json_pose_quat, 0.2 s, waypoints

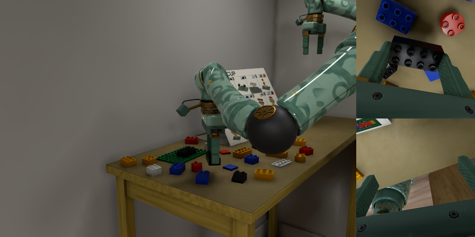R 543 -361 1134, 0 0 -100, 0 -100 0, 110. L 425 385 860, -1 -1 -100, 79 -61 -1, 62. Base. Camera -168 1009 1134, 75 -63 -19, -65 -76 -2
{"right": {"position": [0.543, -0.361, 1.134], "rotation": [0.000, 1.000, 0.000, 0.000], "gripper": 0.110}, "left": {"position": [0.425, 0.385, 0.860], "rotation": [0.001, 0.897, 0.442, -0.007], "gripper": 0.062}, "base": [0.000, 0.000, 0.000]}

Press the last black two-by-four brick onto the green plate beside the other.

{"left": {"position": [0.475, 0.372, 0.862], "rotation": [0.001, 0.931, 0.366, -0.001], "gripper": 0.052}}
